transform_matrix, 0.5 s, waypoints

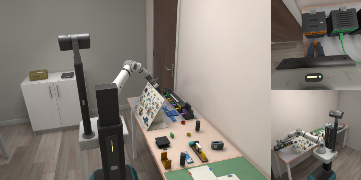R 534 -592 52, -1 -56 -83, -100 0 1, 11. Base. Camera -1306 59 900, 90 -19 -39, -22 -98 -3
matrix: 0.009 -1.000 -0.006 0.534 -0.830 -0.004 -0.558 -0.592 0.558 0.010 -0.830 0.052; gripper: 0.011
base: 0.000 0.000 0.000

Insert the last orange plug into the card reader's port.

matrix: 0.010 -1.000 -0.005 0.533 -0.830 -0.006 -0.558 -0.599 0.558 0.010 -0.830 0.052; gripper: 0.000
